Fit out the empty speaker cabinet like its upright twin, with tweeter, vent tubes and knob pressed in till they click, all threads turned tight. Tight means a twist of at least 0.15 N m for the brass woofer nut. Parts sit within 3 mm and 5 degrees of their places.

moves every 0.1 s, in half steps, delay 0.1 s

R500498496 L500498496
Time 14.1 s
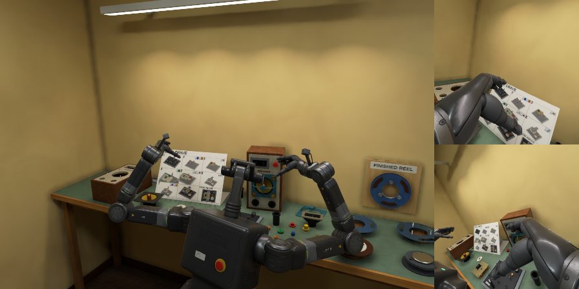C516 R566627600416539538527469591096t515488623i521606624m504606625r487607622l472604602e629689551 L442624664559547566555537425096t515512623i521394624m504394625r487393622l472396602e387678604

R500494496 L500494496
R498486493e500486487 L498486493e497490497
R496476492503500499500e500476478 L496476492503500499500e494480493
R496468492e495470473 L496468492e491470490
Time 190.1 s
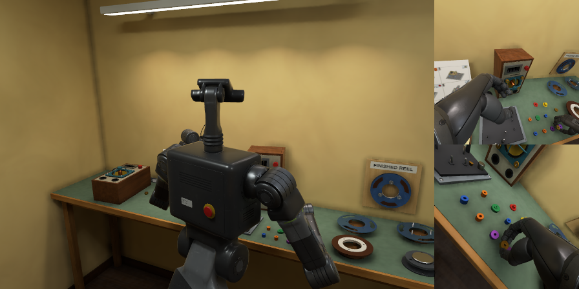C516 R586707583500600500517500599015t515533624i524563625m506563625r490542556l478542551e581674482 L514630635564572474462501407028t515475624i524431625m507431625r490460566l479461560e436662604

R509432486 L583546467512518513500
R522436457 L590550465514520514500
R534446427 L592552464516520514500t500501500m500499500
R542450409 L593552462517520513500
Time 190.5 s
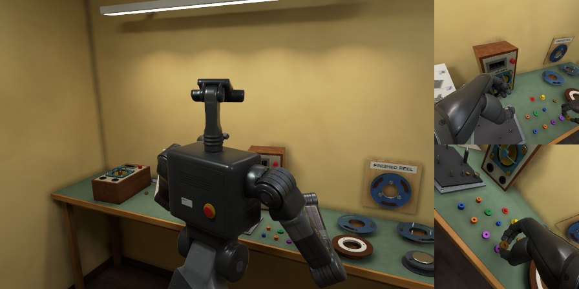C516 R589694577501600500517500599015t515533624i524563625m506563625r490542556l478542551e586671481 L531641629553580473449505414030t515475624i524430625m507431625r490460566l479461560e442663605

R542452409e526470420 L591550461515520512500i500499500
R542452409 L591552463514520514500
R542452409 L591552463514520514500t500501500m500499500
R544452410 L590554465514520514500
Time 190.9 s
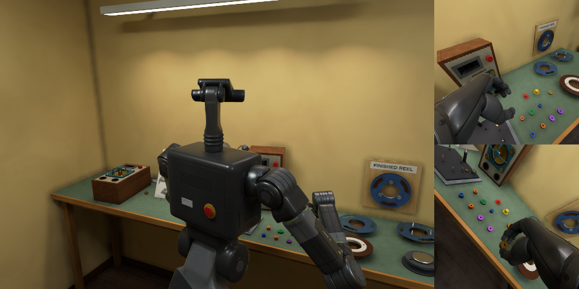C516 R598684558501600501517499599015t515533624i524563625m506563625r490542556l478542551e592665464 L550653621541588475437508423031t515476624i524430625m507430625r490460566l479461560e454665606

R542454411 L590552465515518512500
R540454415e508440415 L591552463515518512500
R536458422e500446425 L588552465515520512500t501501500i500499500
R529464438t500511497i499494499m499494498r500501499 L588554465514520514500
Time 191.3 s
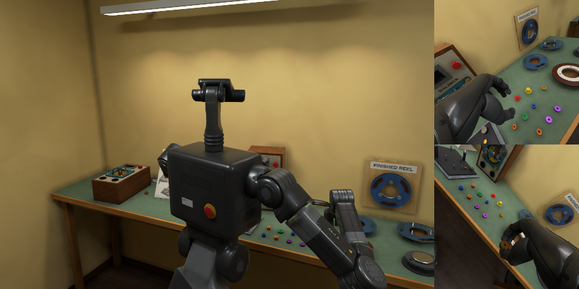C516 R607675539500600501517499599015t515533624i524563625m506563625r490542556l478542551e595653445 L569664613528594480425508434032t514477624i524430625m507429625r490460566l479461560e468665605

R520476458 L588552465514520514500m500499500
R510484478 L590554465514520514500e573474498
R503494493 L589554467515520512500e573468498
L587554466515520512500e578470486
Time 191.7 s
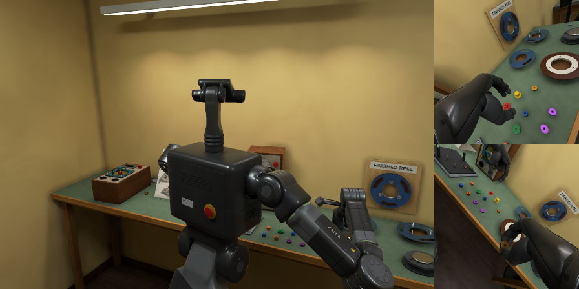C516 R611670531500600501517499599015t515534624i524563625m505563625r490543555l478542551e595646435 L587676606515598487416506447034t515477624i524429625m507428625r490460566l479461560e484662603

L588554465515520512500t500501500i500499500
R497498501 L584550465513518511500
L578546467513516511500e579454476
L561536474510514508500e566448490
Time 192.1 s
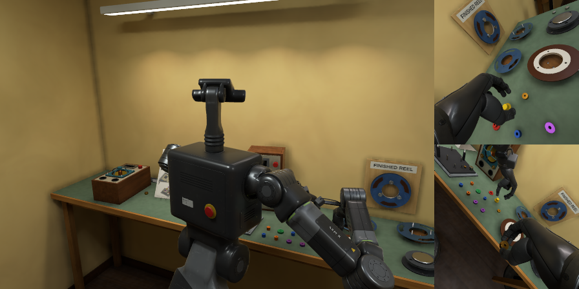C516 R611671532500600500517500599015t515533624i524563625m505563625r490543555l478542551e595646435 L606688599504600496408502460035t515478624i524428625m507428625r490460566l479461560e501655599

L542524486507510505500e547458494
L520512492e526480493
L505502498500500500500e510492495
L498498499
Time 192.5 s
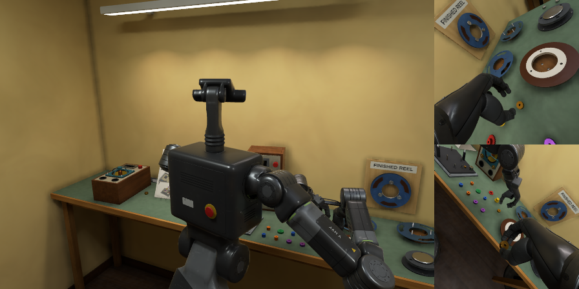C516 R611671532500600500517500599015t515533624i524563625m505563625r490543555l478542551e595646435 L614693596500600500406500466035t515478624i524428625m507428625r490460566l479461560e512647597

hold
hold
Ri499493498
L497498503
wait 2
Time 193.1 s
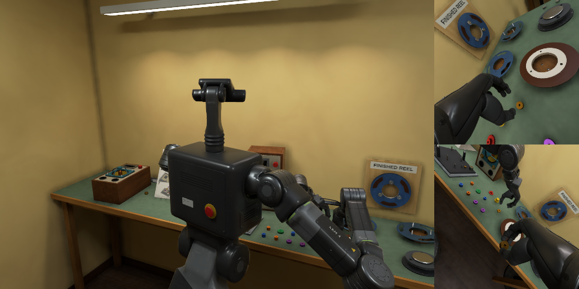C516 R611671532500600500517500599014t515533624i524563625m505563625r490543555l478542551e595646435 L613693596500600500406500466035t515478624i524428625m507428625r490460566l479461560e512647597

hold
L497522501e502498501
L497544501e504496501
L499554504e504496500
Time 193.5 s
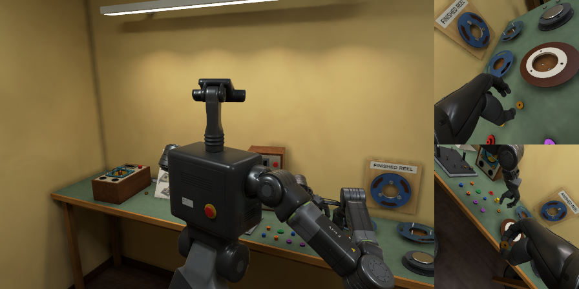C516 R611671532500600500517500599014t515533624i524562625m505563625r490543555l478542551e595646435 L613696596500600500406500466035t515478624i524428625m507428625r490460566l479461560e512647597

L501550503e508496496
L500544500e508494496
L498534499e507492498
L497526501e507492498
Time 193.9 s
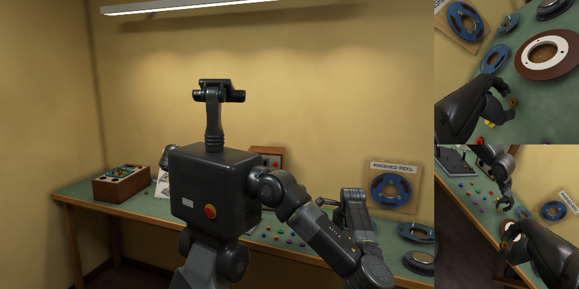C516 R611671532500600500517500599014t515533624i524562625m505563625r490543555l478542551e595646435 L614706597500600500406500466035t515478624i524428625m507428625r490460566l479461560e513646597

L497520501e505496498
Le503498497
hold
hold
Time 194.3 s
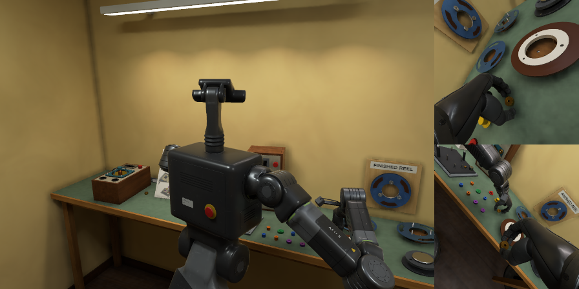C516 R611670532500600500517500599014t515533624i524562625m505563625r490543555l478542551e595646435 L614710597500600500406500466035t515478624i524428625m507428625r490460566l479461560e514645597

Lt500498500i500502500m500502500
Lt500493500i500508500m500508500
Lt500489500i500512500m500511500
Lt500490500i500511500m500510500
Lt500498500i500506500m500505500
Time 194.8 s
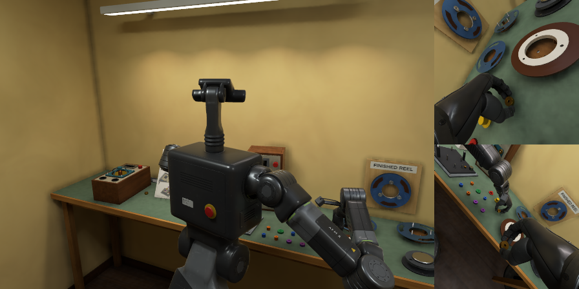C516 R611671532500600500517500599014t515533624i524562625m505563625r490543555l478542551e595646435 L614710597500600500406500466018t515470624i524437626m507438625r490460566l479461560e514645597

Li500501500m499500500
Lt500495498i499503498m499502498r500500499l500499499
Lt501488497i499505498m499504498r500500497l501500497
Lt501487497i499506498m500506498
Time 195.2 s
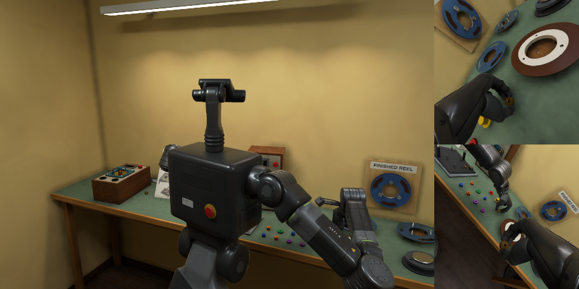C516 R611671532500600500517500599014t515533624i524562625m505563625r490543555l478542551e595646435 L614710597500600500406500466017t515470624i524438625m506438625r490460565l479461559e514645597

Lt501488497i499507498r500500497l501500497
Lt501488497m500506498r500500497l500500497
Li499508498
Lr500500497l500500498
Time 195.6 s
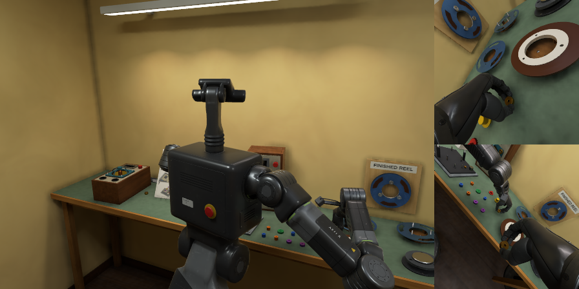C516 R611671532500600500517500599014t515533624i524562625m505563625r490543555l478542551e595646435 L614710597500600500406500466015t515468624i524438625m506439625r490460561l479461555e514645597

L497498501r500500497l500499498
L497480501e502486511
L496456500e500470528
L489436494501504498500r500499498l500499498e494456545
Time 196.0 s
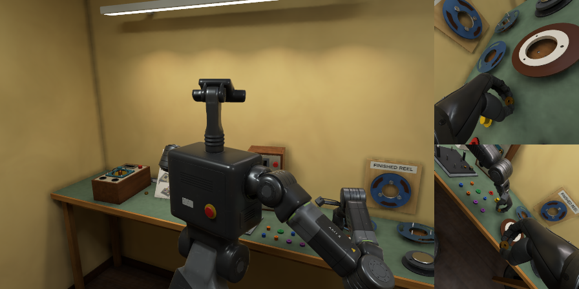C516 R611671532500600500517500599014t515533624i524562625m505563625r490543555l478542551e595646435 L613706597500600500406500465015t515469624i524439625m506439625r490460558l479460553e513642600

L477426487500508500500e485456552
L464418482500512500500e474462552
L455410477500514500500r499499499l500499499e468466550
L453404476498516499500e469462548
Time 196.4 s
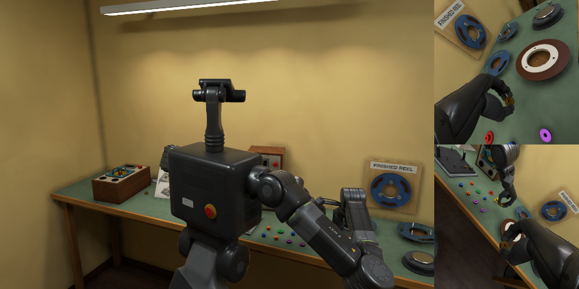C516 R611670532500600500517500599014t515533624i524562625m505563625r490543555l478542551e595646435 L608692594501600501404501471015t515469624i524439625m506439625r491459557l478459551e510636608

L453406476497516501500
L453406476499516502500r500498499
L454406474499516502500
L455410477500516500500
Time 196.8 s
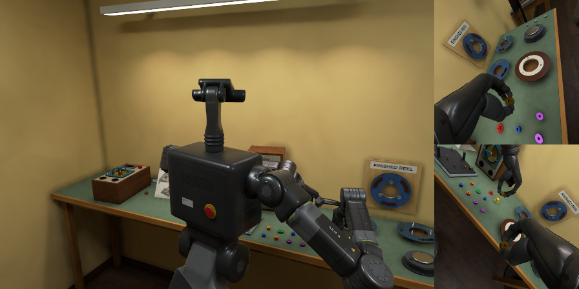C516 R611671532500600500517500599014t515533624i524562625m505563625r490543555l478542551e595646435 L599673589500600500402500482015t515469624i524439625m506439625r490457556l478458551e503628618

L461418479500514500500
Rt499511497m501494498 L468434484499512502500
L476452489499508502500
L487474495
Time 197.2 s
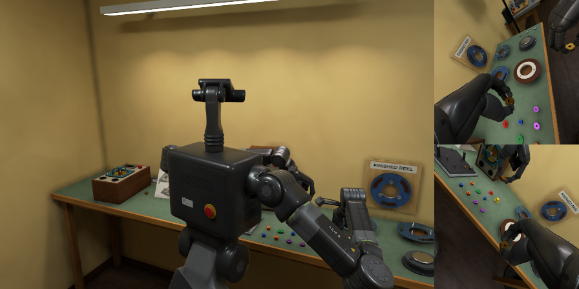C516 R611670532500600500517500599015t514533624i524562625m506563625r490543555l478542551e595646435 L591658585500600500400500492015t515469624i524439625m506439625r490457556l478458551e499621622

L494488498498502499500
hold
hold
Rt502512496
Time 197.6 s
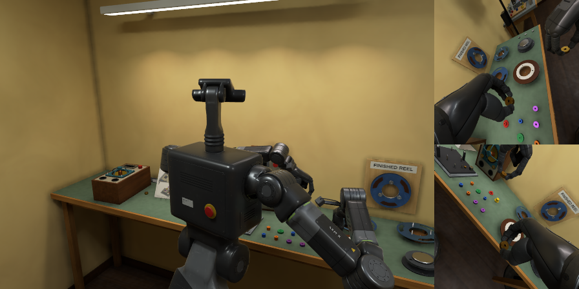C516 R611671532500600500517500599015t514533624i524562625m507563625r490543555l478542551e595646435 L590656584500600500400500493015t515469624i524439625m506439625r490457556l478458551e499620623

B501503502
B501508504
B502514507
B503519511
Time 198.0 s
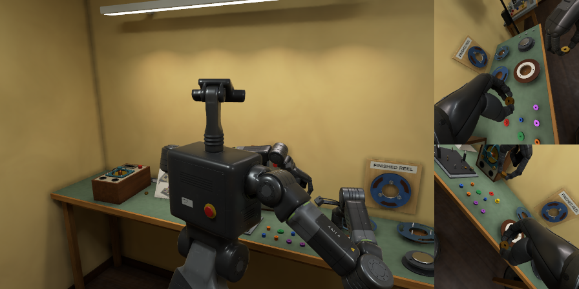C516 R610671535500600500516500599015t514533624i524562625m507563625r490543555l478542551e594646439 L588656587500600500400500492015t515469624i524439625m506439625r490457556l478458551e495620626

B505525514
B506531517
B506536519
B507541523
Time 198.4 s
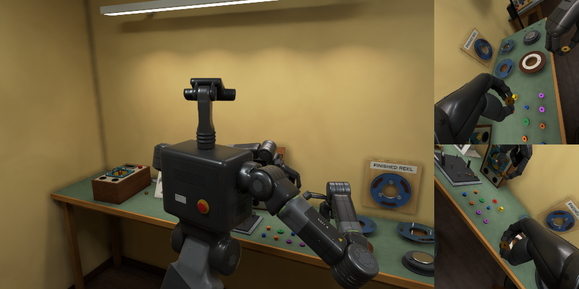C516 R602671548500600500512500599015t514533624i524562625m507563625r490543555l478542551e591646449 L578656599500600500401500488015t515469624i524439625m506439625r490457556l478458551e486620632

B507545525
B508549527
B509555530
B509559532
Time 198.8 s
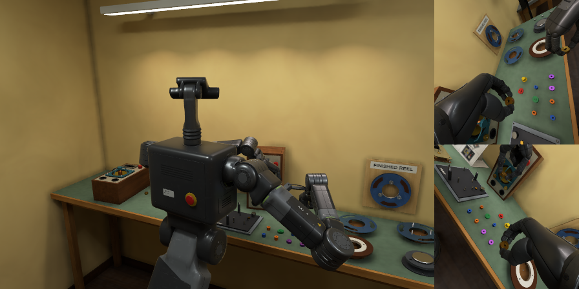C516 R586671570500600500504500600015t514533624i524562625m507563625r490543555l478542551e583646470 L559656620500600500402500480015t515469624i524439625m506439625r490457556l478458551e465620645

B509562534
B510564535
B511568538
L499498497 B511570539
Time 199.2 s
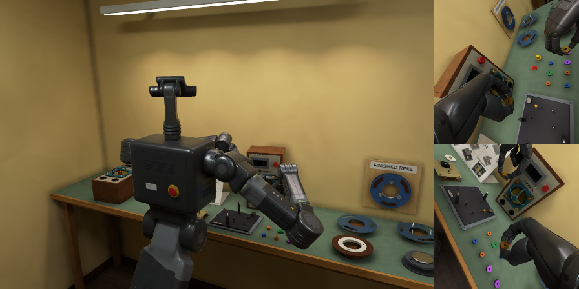C516 R562671600500600500494500600015t514533624i524562625m507563625r490543555l478542551e570646498 L529656646500600500404500470015t515469624i524439625m506439625r490457556l478458551e435620661

B510571539
Rt502512497m500493497 B511574540
Lt500487496 B511574541
B512575542
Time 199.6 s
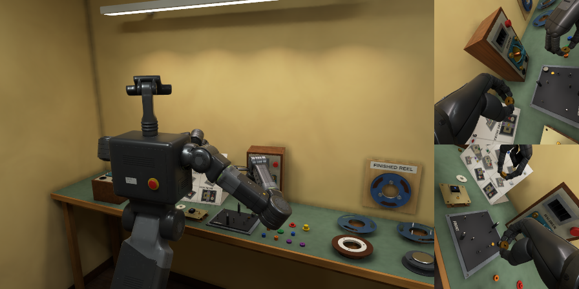C516 R527671633500600500481500598015t515533624i524562625m507563625r490543555l478542551e545646537 L488656675500600500409500458015t515469624i524439625m506439625r490457556l478458551e388620679

B511575541
B511574540
B511574540
B511574541
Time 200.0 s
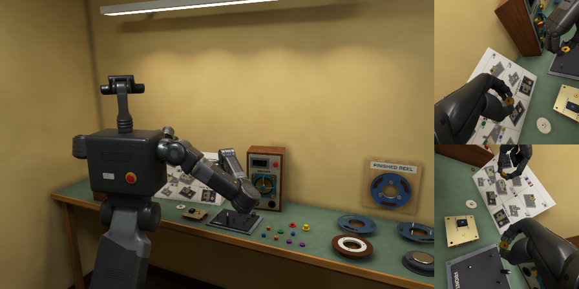C516 R495671656500600500471500596015t515533624i524562625m507563625r490543555l478542551e527646559 L453656694500600500414500449015t515469624i524439625m506439625r490457556l478458551e358620686

B511571540
B510569539
B510567537
B510564535
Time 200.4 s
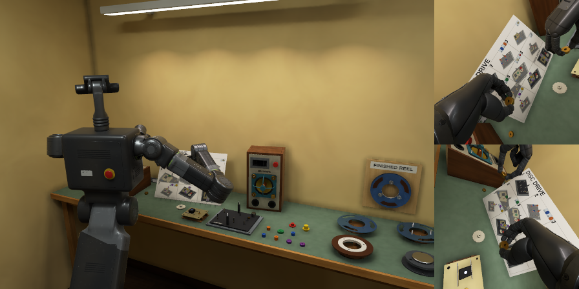C516 R454671680500600500458500591015t515533624i524562625m507563625r490543555l478542551e494646591 L407656712500600500422500438015t515469624i524439625m506439625r490457556l478458551e309620692

B510560533
B509556531
B508553529
B508548526
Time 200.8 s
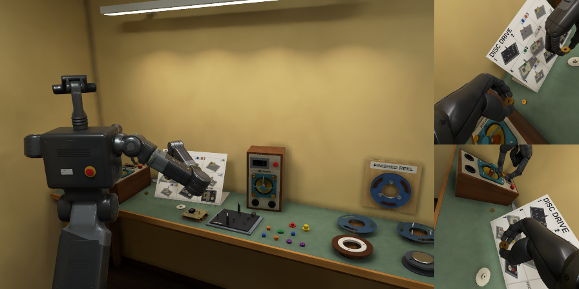C516 R426671692500600500451500587015t515533624i524562625m507563625r490543555l478542551e476646605 L376656720500600500427500431015t515469624i524439625m506439625r490457556l478458551e284620692

Lt502487496 B508545524
B507540522
B505534519
B505528516
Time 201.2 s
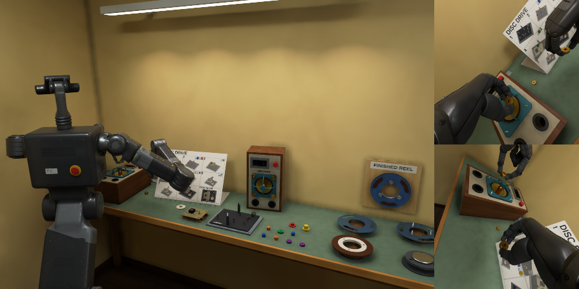C516 R401670701500600500445500583015t515533624i524562625m507563625r490543555l478542551e457646618 L350656725500600500432500427014t515468624i524439625m506439625r490457556l478458551e259620691

B504524513
B503518510
B502513507
B502507504
